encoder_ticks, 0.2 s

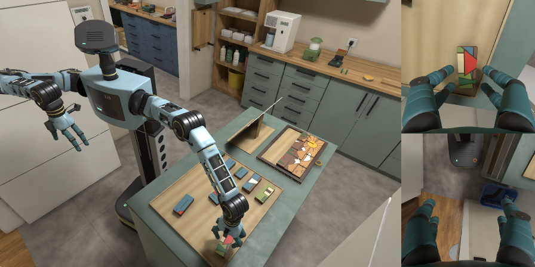R joints 111 14 -82 101 113 -98 1, 347 29 1169, 0 0 -100, 0 100 0, 112, tips 19 -66 131, 19 66 131, -19 66 131, -19 -66 131. L joints -46 121 -35 56 -5 55 25, 301 717 931, 0 0 -100, 4 100 0, 49, tips 18 32 131, 19 -32 131, -19 -32 131, -19 32 131. Torso joints 747. Base. Camera 686 782 1787, -67 -33 -66, -46 89 2
3313,2203,1113,3201,3333,934,2057,112,19,-66,131,19,66,131,-19,66,131,-19,-66,131,1521,3420,1654,2683,1988,2673,2337,49,18,32,131,19,-32,131,-19,-32,131,-19,32,131,747,0,0,2048

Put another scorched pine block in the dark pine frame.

3314,2203,1113,3202,3333,934,2058,112,19,-66,131,19,66,131,-19,66,131,-19,-66,131,1470,3404,1700,2671,1985,2656,2340,53,18,34,131,19,-34,131,-19,-34,131,-19,34,131,747,0,0,2048
